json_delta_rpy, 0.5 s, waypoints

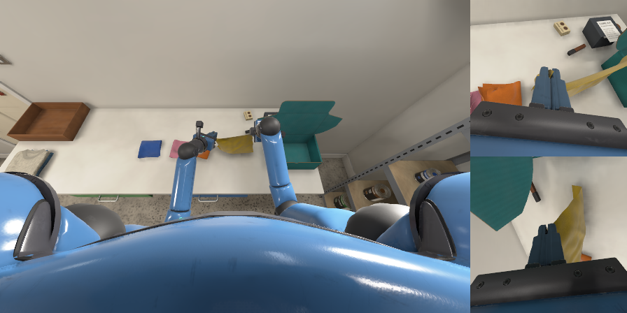R 556 -103 220, 48 9 -87, -87 0 -49, 2. L 553 107 215, 75 -33 -56, -40 -91 0, 5. Base. Head 0 63. Camera 94 0 872, 45 0 -89, 0 -100 0

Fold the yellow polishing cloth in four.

{"right": {"position": {"x": -65.1, "y": -1.6, "z": -52.0}, "rotation": {"roll": 0.0, "pitch": 0.8, "yaw": -0.3}, "grip": 0.00}, "left": {"position": {"x": -64.7, "y": 3.2, "z": -50.7}, "rotation": {"roll": 1.5, "pitch": 2.5, "yaw": -1.0}, "grip": 0.00}, "base": {"forward": -0.1, "left": -0.2, "turn_left": 0.0}}
